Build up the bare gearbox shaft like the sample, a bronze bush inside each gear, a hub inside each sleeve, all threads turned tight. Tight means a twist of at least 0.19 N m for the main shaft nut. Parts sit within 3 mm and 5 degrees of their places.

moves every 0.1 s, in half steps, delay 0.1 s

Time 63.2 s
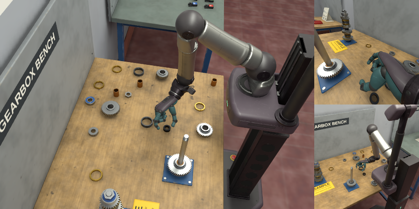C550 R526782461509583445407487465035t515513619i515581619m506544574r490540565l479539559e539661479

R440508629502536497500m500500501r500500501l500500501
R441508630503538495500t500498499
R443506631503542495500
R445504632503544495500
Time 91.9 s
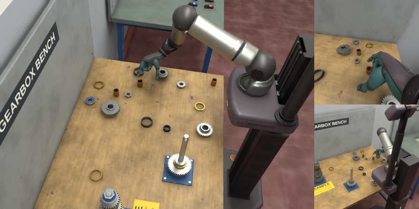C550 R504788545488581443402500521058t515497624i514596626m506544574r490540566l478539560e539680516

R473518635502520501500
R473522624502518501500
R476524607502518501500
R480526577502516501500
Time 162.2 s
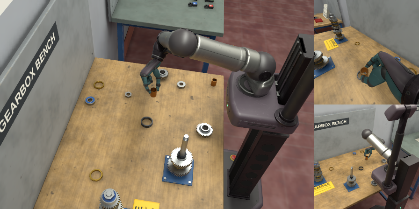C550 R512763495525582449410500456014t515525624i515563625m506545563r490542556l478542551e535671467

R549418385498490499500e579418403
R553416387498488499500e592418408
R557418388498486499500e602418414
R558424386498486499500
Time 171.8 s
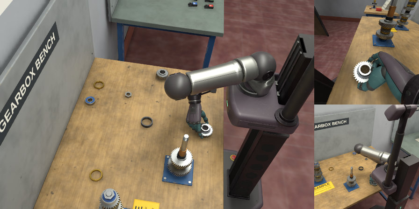C550 R576804473549585480461500408050t515502624i515590626m506544573r490540566l479539559e532707449

Rt502537495i503466495m500500497r500500497
Rm500500497r500500497l501500498
Rm500500497r500500497l500500498
Ri502466495m500500497r500500497l500500498
hold
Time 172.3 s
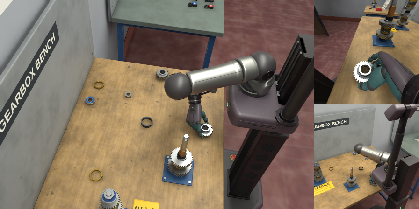C550 R576804473549585480461500408048t515503624i515589626m506544568r491540561l479539555e532707449

R502498501m500500497r500501497l500501498
R502492501
R500482500e502488492
R498462496500502500500m500501498r499501499l500501498
R493438491500504500500
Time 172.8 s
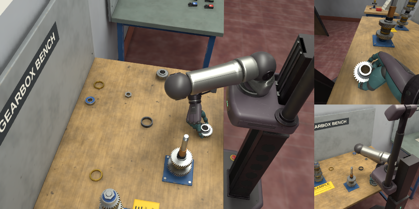C550 R576804473549585480461500408048t514503624i514589625m506544564r491541558l479540553e533706449

R483412481500506500500e519422467
R472390469500510500500t505536495r500501499l500501499e532394454
R463378457500512500500e548378447
R457372451500512500500e562366446
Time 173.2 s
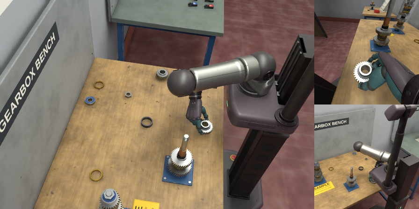C550 R573792470548585478459500409049t514503624i514589625m506545563r490542557l478541551e535696444

R457372447498512499500e576364443
R455372446498512499500e589364453
R455374446498512499500e601368455
R454374445500512500500
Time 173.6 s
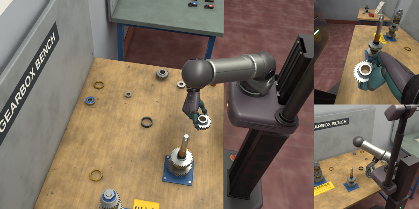C550 R566772462547585475453501412049t515503624i514589625m506545563r490542556l478542551e546674435

R454374445500514500500
R455374443500514500500e630390477
R456374444497516501500e633400483
R456374444497518501500t502536495r500501499
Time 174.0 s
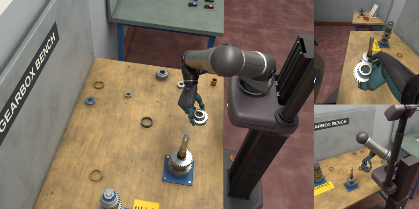C550 R558752452545585472446501416049t515503624i514589625m506545563r490542556l478542551e565653429

R456380437497522501500
R458390426498528499500
R459422408500532500500e632468481
R461456393500536500500
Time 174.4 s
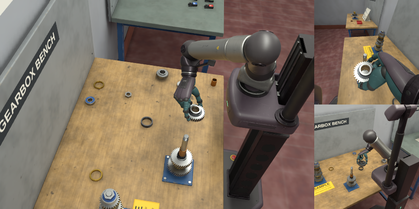C550 R550733442541585467437500422049t514504624i514589625m506545563r490543555l478542551e587640427

R466496392500532500500
R474522406497528501500
R482536436497520501500
R490536466499514502500
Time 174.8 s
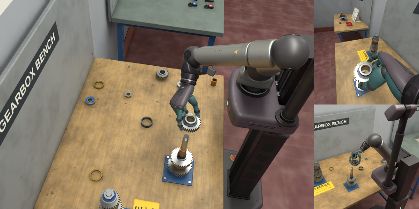C550 R544730425535585461425501434049t514504624i514589625m506545563r490543555l478542551e603640422

R495526488
R499512497500504500500
R501502503
R501498503500502500500
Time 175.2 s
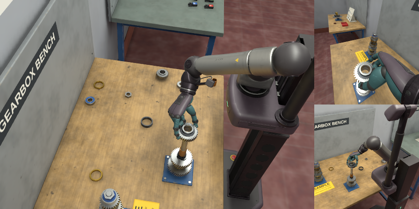C550 R542735420533585458421500439049t514504624i514589625m506545563r490543555l478542551e604642419

hold
hold
hold
R503504502
R505514503497500501500e488514488
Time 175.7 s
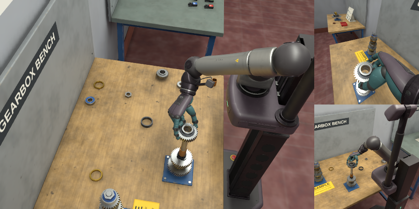C550 R542735420532585458420500440049t514504624i514589625m506545563r490543555l478542551e604642419

R505526503
R503532502
R501542503
R501552503
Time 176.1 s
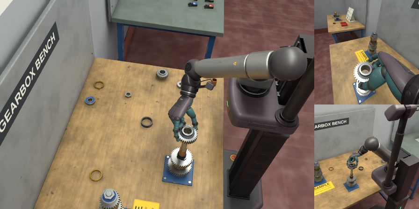C550 R543739420532585457420500440049t514504624i514589625m506545563r490543555l478542551e601645417

R502568504e450550470
R502578504
R502576504
R502566504
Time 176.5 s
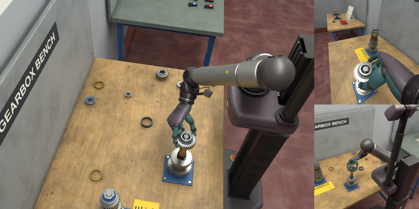C550 R543749420532584457420500440049t514504624i514589625m506545563r490543555l478542551e593652413

R501548503
R503538502
R502540501e479540485
R503548502
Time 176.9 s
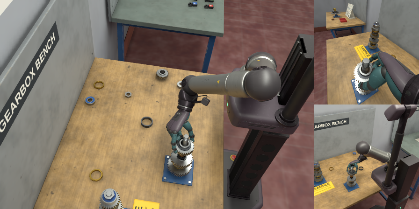C550 R543759420532584457420500440049t514504624i514589625m506545563r490543555l478542551e586659410

R502548504t505536495
R502540504
R501524503
hold
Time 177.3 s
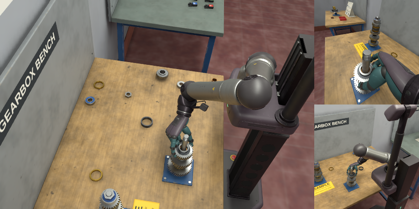C550 R543767420532584457420500440049t514504624i514589625m506545563r490543555l478542551e582666408

hold
hold
R503500502t502531497i503471498
Rt502527498i503474499
Rt501512501i502489502m500499503r500500502l500500501
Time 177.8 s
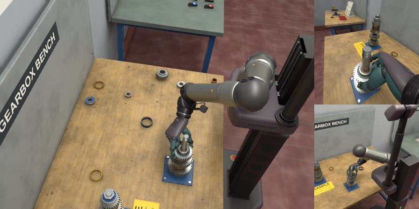C550 R543769420532584457420500440049t515503624i514589625m506545563r490543555l478542551e581668408

Rt501500502i501504501m500498507r500497503l501499503
Rt501491500i501511499m500499507r500499505
Rt500487498i501514497m500500506r500498507l501498507
R502500501t499487497m500500505r500499506l500499503
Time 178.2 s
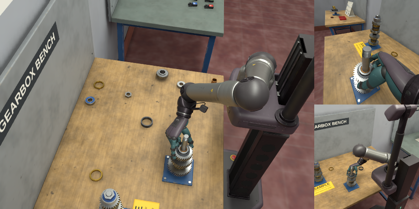C550 R543769420532584457420500440053t516501626i515594626m506543569r490541559l479541553e581668408

Rr500499504l500499502
Rm500500503r500500502l500500502
Rm500501503r500500502l500500502
Ri499501500l500500502
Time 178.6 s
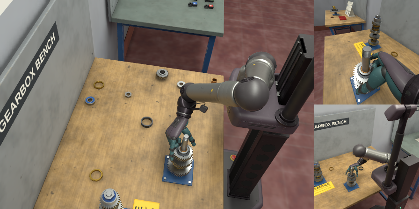C550 R543769420532584457420500440071t515488623i516605624m507543573r490540565l479540558e581668408

hold
Rm499500503l500499501
hold
hold
R497484510t500508502i500495502m500500501
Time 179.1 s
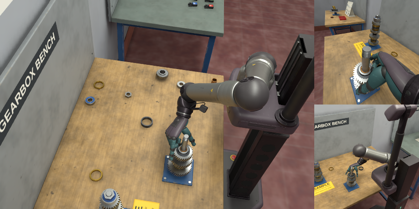C550 R543769420532584457420500440072t515488623i515606623m506543574r490540566l478539559e581668408

R490464517t500516500i500488502e505480508
R481444528t500517497m501500499
R475436534t500513493i500488497
R458448531500502500500t500505495i500490492m500500499
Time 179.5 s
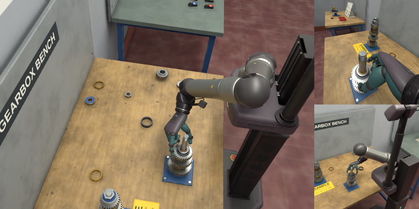C550 R541763422532585457420500440049t515505622i515594626m506543575r490540566l478539560e581665409

R438468526500506500500t500504500i500495500e475490518
R411492517500510500500t501510498i501491502m500500497r500500498l501500498e457516514
R390512514500512500500t500500499i500499497m500501500r500501500l501500500e442534512
R375524507500512500500m500500501e431544515
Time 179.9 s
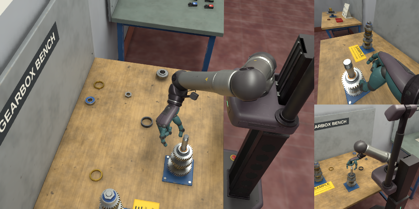C550 R530759426531584456418500442035t516513618i515583624m506543573r490540565l479539559e578662412

R369532506500512500500t499495499l500500501e430550517
R369538501500514500500t500498499e431554518
R370542500499516502500e435556520
R372546496501518503500t500499500e438560522
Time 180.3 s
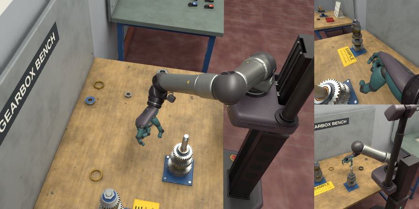C550 R509764427528584454415501448041t515509617i515585618m506543574r490541566l479539559e566670415

R374550493501520503500e446558521
R378556486501526503500e456560516
R383562477500532500500e463562511
R386568477499536502500
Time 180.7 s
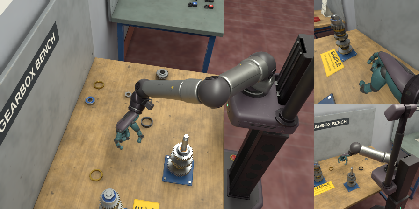C550 R488772425523585452409500458041t515508617i515585618m506543574r490541566l479539559e557679419

R387570475499536502500
R387572479501532503500
R389572479502528501500e462576524
R401572479502524501500e468580523
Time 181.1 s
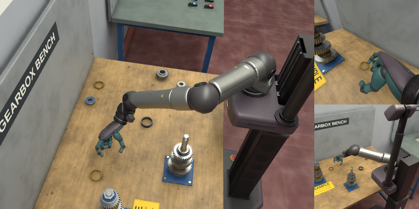C550 R469784421514584448403501475041t515508617i515585618m506543574r490541566l479539559e551690422

R418568477501522503500
R445556479501516503500
R469542482501512503500
R488524488
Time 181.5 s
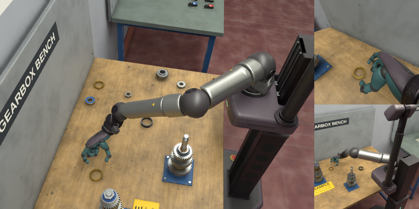C550 R455795418508585448401501485041t515508617i515585618m506543574r490541566l479539559e546701425

hold
hold
hold
hold
hold
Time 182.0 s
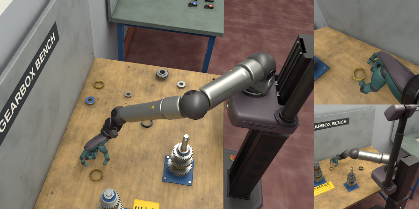C550 R454797416507585448401500487041t515508617i515585618m506543574r490541566l479539559e545704426

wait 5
R505522487
R507544472
R508560463
R506554466
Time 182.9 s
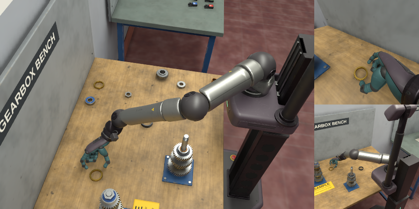C550 R455801414507585448401500487041t515508617i515585618m506543574r490541566l479539559e546705425

R505536480
R503518490
hold
hold
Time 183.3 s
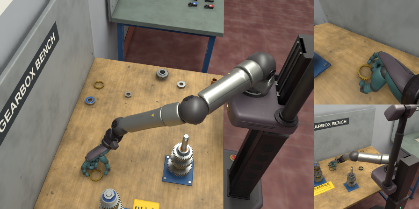C550 R455807410507585448401500487041t515508617i515585618m506543574r490541566l479539559e546710426

hold
R503500499t500503497i500495493
R503502499t500505492
R502504497t500505493i500496493e504512498
R502506497t501504493i501496495
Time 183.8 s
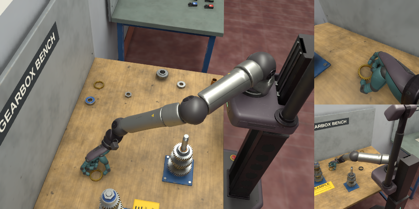C550 R455808410507585448401500487035t515512612i515580612m506543574r490541566l479539559e546711426

R502506497t501504496i501496497
R504506498t501504497i500501500
Rt500502500i500498500
Rt499504500i500495500m500500497r500500497l500500498
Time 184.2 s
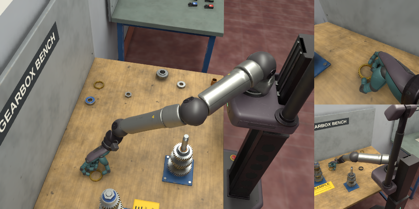C550 R455809409507585448401500487031t516515607i516580609m506543574r490541566l479539559e546712425

R503502499t499504500i500493499l501500497
Ri501494499m500500497
Rm500500497r499500497l501501497
Rm500500497
hold
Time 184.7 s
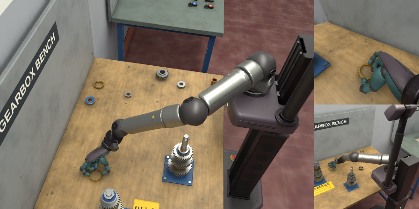C550 R455809409506585448401500487032t516515608i516580608m506544570r490541562l479540556e546712425

Rm500500497r500500497l500500498
R503494499
R504478500m500500497r500501497l500500498
R514454499498498499500
R531428499498496499500t500505499m500500497r500501498l500501498
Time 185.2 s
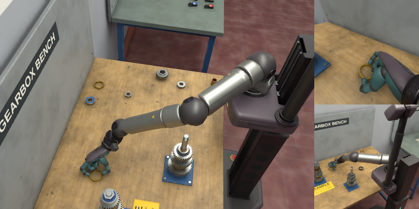C550 R455808409507585448401500487032t515515608i516579609m506544566r490541559l479540553e546712425

R553410501500492500500e532426461
R574398500500490500500e545410455
R588392501500488500500m500501499r500501499l500501499e559404451
R597388502500488500500e562398458
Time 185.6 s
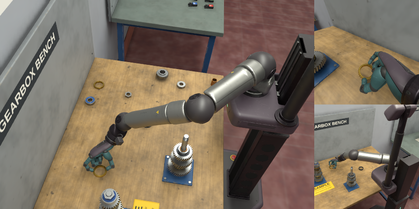C550 R462796409508585448401500484032t515515608i516579609m506544564r490541557l478541551e551701420

R601390502500488500500e564398466
R603390503500488500500e570396472
R603392503498488499500e570400481
R603392503498488499500e576402485
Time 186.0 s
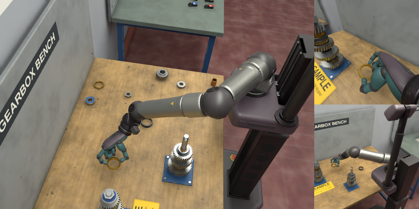C550 R477778409511585449402499479032t515515608i516579609m506545563r490542556l478542551e561684413

R602392505499488497500e579402493
R602392505501486498500e582402500
R602390505501486498500e585400509
R601390506500486500500e589402518
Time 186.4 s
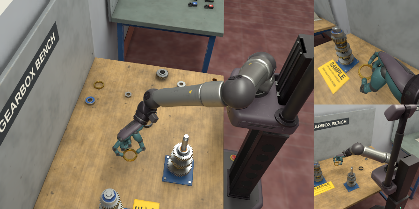C550 R493761409514585449404500473032t515515608i516579609m506545563r490542556l478542551e574668411

R603392507498484499500e591402526
R602392509498484499500e594404537
R606396514501480498500e596406545
R608402518501478498500e596410554
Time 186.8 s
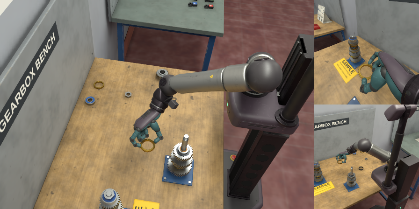C550 R510744410518585450406500465032t515515608i516579609m506545563r490542556l478542551e589652414

R616424527501474498500e586420558
R624454534498470499500e571436556
R621492539498470499500e543458542
R605526539500470500500
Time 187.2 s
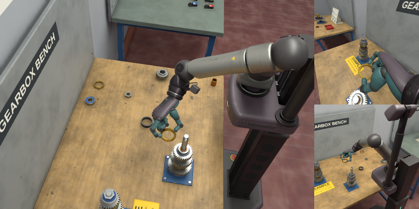C550 R528731413524585453411500454032t515515608i516579609m506545563r490542556l478542551e603639423

R578544533500476500500
R548548521500482500500
R525538513
R510522506501494498500
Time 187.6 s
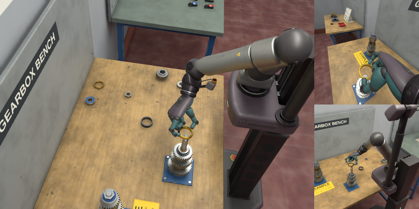C550 R542736418531585457419499442032t515515608i516579609m506545563r490542556l478542551e604637425

R504508505
hold
hold
hold
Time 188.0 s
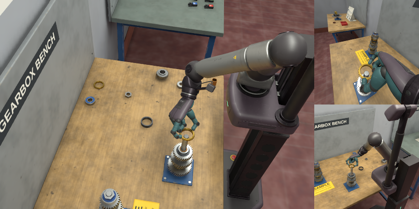C550 R543739419532585458420500440032t515515608i516579609m506545563r490542556l478542551e601638424

hold
R501502503502500501500
R501506503504500505500
R501512503506500506500
R502516504
R502522504503500502500
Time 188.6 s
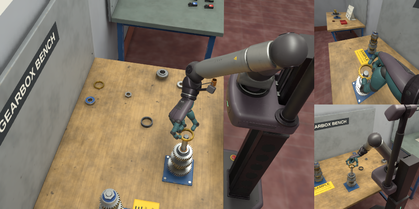C550 R543741419531586460420500439032t515515608i516579609m506545563r490542556l478542551e602639423

R502530504
R501540503e472532472
R502550501t501505499i500494499r500501499e464542467
R502566501e452556460
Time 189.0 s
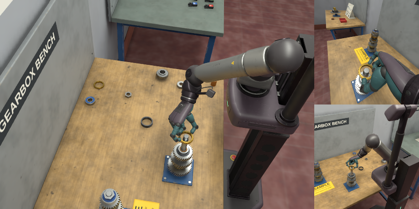C550 R543746419530587461420501439032t515515608i516579609m506545563r490542556l478542551e599641421

R501578503e443564459
R501578503e444566462
R501570503e451560469
R502552504e467546478
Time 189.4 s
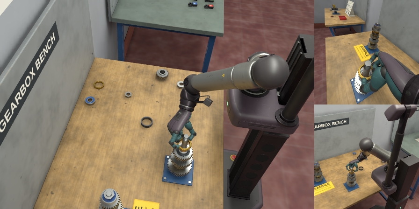C550 R543758419530587461420501439032t516515608i516579609m506545563r490543556l478542551e591651415

R503536502
R503526502
R502522501
R501516503
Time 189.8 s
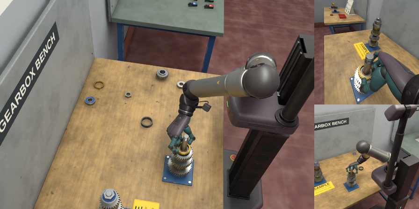C550 R543764419530587461420501439032t516515608i516579609m506545563r490543556l478542551e586657412

R501508503
hold
hold
Rt500505500i500495501
Rt503500507i499502509m500500501r499500501
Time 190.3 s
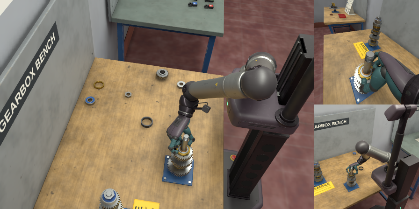C550 R543766419530587461420500439032t516515608i516579609m506545563r490543556l478542551e584659411

Rt501491513i498514515m500499505r500498502l500499501
Rt499480514i498529511m500500506r500498506l501498503
R503502499t496477508i501521505m500500506r500499506l501497505
Rt499483502m500500506r500499504l500500505
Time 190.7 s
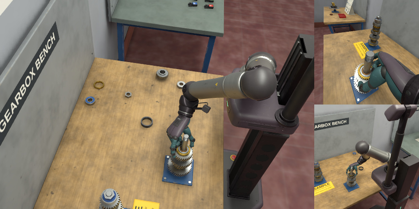C550 R543766419530587461420501440057t516501623i513602624m506544568r490541560l478540553e584659411

Rm500500505r500500502l500500505
Rt500497499m500500504r500500502
Rm500500502r500500502l501499503
Rr500500502
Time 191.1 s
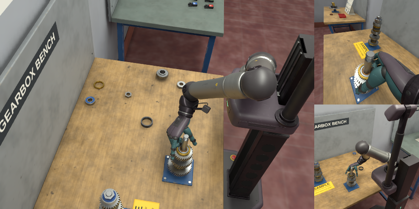C550 R543766419530587461420501439071t516489623i515605624m506544574r490541563l478539558e584659411

Rt500499500r500500502
hold
Rr500499501
hold
hold
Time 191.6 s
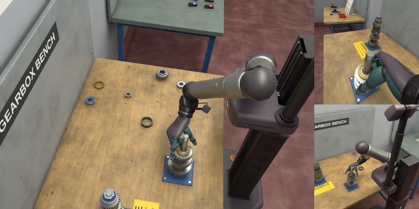C550 R543766419530587461420501439072t515488623i515605624m506544574r490540566l479539560e584659411

R496480511t500505502i500490502
R488458521t500512502i500489502
R480438530t500511501e508460526
R479434536t500503501i500494501m500500499l500500499e507458527
R485450554500504500500t500501500i500499500m500499500l500501500e489474526
